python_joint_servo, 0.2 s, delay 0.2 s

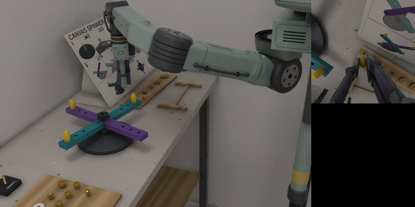R joints -59 110 84 97 70 93 -72, 728 64 96, 0 0 -100, 52 -85 0, 16. Torso joints 619. Camera 37 1022 595, 45 -77 -45, -87 -49 -5
arm.servo_j([-1.023, 1.914, 1.470, 1.699, 1.220, 1.620, -1.252])
arm.gripper.move(0.016)
torso.move(0.619)

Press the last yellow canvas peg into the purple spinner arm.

arm.servo_j([-1.225, 1.976, 1.378, 1.768, 1.134, 1.669, -1.336])
arm.gripper.move(0.009)
